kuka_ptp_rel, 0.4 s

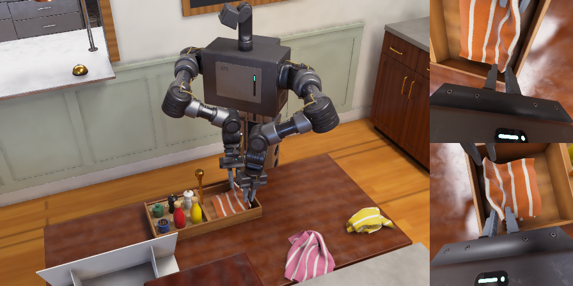R joints 91 -15 -114 108 -66 -40 -16, 430 110 58, 48 29 -83, 69 -70 16, 18. L joints 101 31 -120 112 -56 -5 33, 504 198 76, 11 -11 -99, -70 70 -16, 18. Torso joints 765. Base. Camera 1725 701 1272, -73 -38 -57, -43 90 -4

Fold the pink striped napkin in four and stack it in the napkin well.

R: PTP_REL {A1 2.46, A2 4.74, A3 3.78, A4 3.18, A5 1.40, A6 4.10, A7 -1.68}
L: PTP_REL {A1 2.75, A2 -4.79, A3 0.88, A4 -2.95, A5 -4.70, A6 4.91, A7 2.37}
